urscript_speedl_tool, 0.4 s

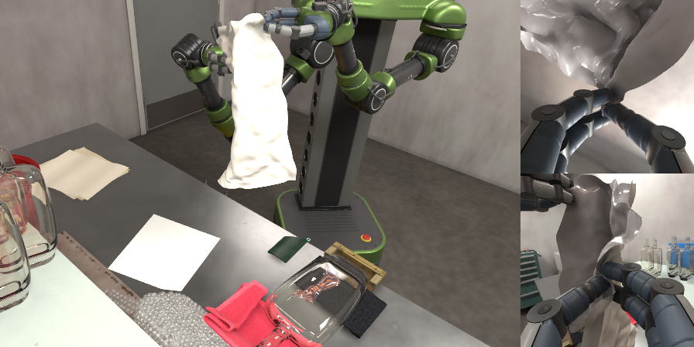R -50 273 870, 26 -15 -95, -96 0 -27, 0, tips 0 -5 146, 12 4 146, -12 2 147. L 30 165 793, -85 0 -52, 51 18 -84, 0, tips 0 4 146, 12 -4 147, -12 -2 147. Camera 1403, 4 55 84, 100 -7 0

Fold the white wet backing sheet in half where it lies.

speedl(in_tool([0.022, 0.015, -0.025, 0.00, 0.00, 0.00]), a=5) # right
rq_move(255) # right
set_thumb([0.000, 0.000, 0.000]) # right
set_index([0.000, 0.000, 0.000]) # right
set_middle([0.000, 0.000, 0.000]) # right
speedl(in_tool([-0.005, 0.021, 0.002, 0.20, 0.06, 0.05]), a=5) # left
rq_move(255) # left
set_thumb([0.000, 0.000, 0.000]) # left
set_index([0.000, 0.000, 0.000]) # left
set_middle([0.000, 0.000, 0.000]) # left
